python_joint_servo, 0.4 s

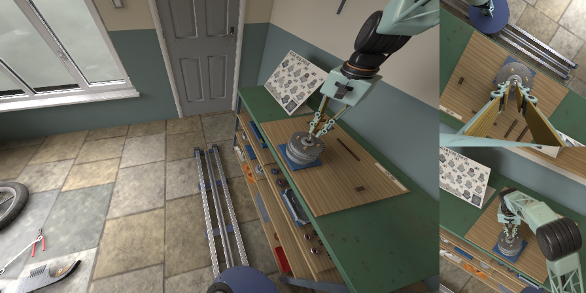R joints -33 27 103 -1 50 -146, 636 394 205, 1 -1 -100, 0 100 -1, 18. Torso joints 42. Camera 24 272 647, 38 52 -77, 81 -59 0
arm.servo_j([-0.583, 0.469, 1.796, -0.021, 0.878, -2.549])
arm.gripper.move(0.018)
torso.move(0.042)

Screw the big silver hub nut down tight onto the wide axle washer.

arm.servo_j([-0.582, 0.477, 1.801, 0.001, 0.861, -2.594])
arm.gripper.move(0.012)
